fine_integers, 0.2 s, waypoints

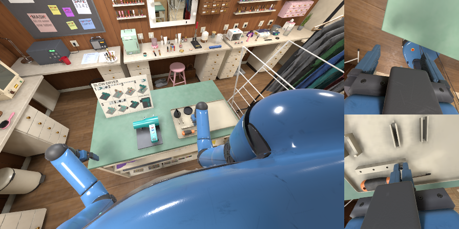R 426 -396 42, 0 0 -100, -19 -98 0, 8. L 441 371 121, 1 0 -100, 1 -100 0, 94. Base. Camera 94 -30 860, 50 -23 -83, -42 -91 0
42639,-39557,4226,31272,-2940,23,801,44104,37083,12091,31395,102,80,9400,0,0,0

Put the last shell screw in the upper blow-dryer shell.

42655,-39558,5496,31271,-2939,40,0,44115,37090,12084,31394,101,79,9400,14,13,1
